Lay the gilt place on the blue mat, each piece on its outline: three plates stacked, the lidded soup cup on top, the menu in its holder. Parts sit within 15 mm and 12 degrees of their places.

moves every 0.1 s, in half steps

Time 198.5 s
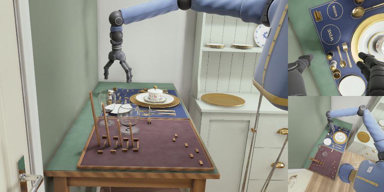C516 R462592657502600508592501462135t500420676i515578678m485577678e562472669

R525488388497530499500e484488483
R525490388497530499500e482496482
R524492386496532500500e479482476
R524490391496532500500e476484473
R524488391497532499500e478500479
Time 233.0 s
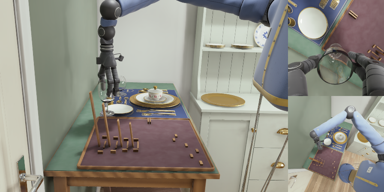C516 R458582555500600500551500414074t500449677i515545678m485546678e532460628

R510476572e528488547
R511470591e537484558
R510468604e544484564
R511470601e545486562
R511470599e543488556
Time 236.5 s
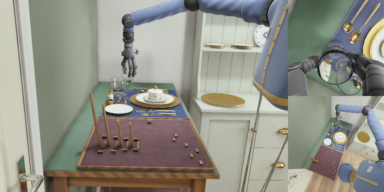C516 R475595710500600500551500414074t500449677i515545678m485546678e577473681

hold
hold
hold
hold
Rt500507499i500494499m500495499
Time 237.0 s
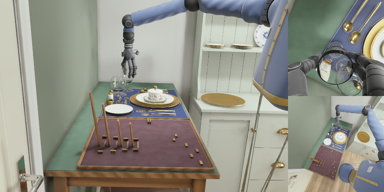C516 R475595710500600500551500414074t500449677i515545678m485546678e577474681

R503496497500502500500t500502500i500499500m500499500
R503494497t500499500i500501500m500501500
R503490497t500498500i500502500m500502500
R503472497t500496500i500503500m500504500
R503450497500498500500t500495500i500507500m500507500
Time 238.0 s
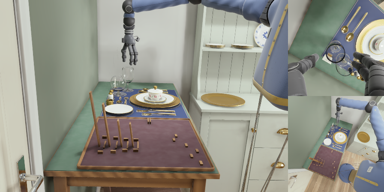C516 R475569710499600500551500414103t500436677i515562678m485561678e581461681

R507390475
R515398457
R524412443
R524438443e512460493
R517460452e504462488
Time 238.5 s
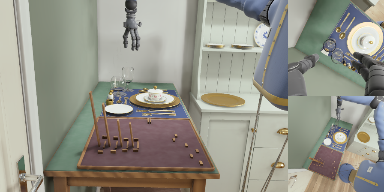C516 R479546699499600500551500414102t500437677i515562678m485562678e588448680

R509480470e493480488
hold
hold
hold
hold
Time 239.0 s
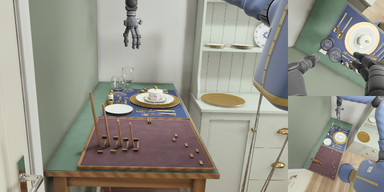C516 R480544696500600500551500414102t500437677i515562678m485562678e588444679

hold
hold
hold
hold
hold
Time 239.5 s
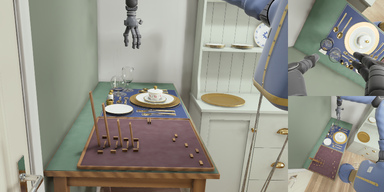C516 R480543695500600500551500414102t500437677i515562678m485562678e588444679

hold
hold
hold
hold
hold
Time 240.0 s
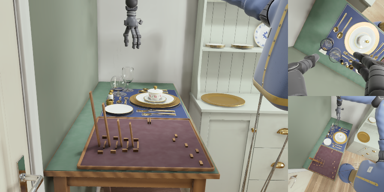C516 R480544695500600500551500414102t500437677i515562678m485562678e588444679

hold
hold
hold
hold
hold
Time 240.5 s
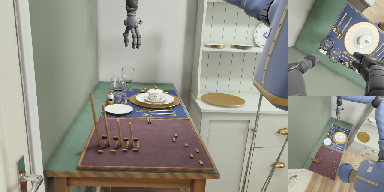C516 R480544695500600500551500414102t500437677i515562678m485562678e588444679

done
